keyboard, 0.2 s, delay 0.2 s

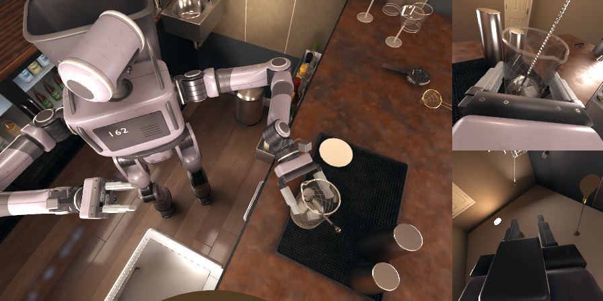R -248 579 194, 95 -30 -7, 0 -21 98, 40. L 201 678 208, 40 23 -89, -91 -1 -42, 91. Camera 1924, -3 88 47, 100 4 0

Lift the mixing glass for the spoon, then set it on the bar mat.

L> f14 w1 x21
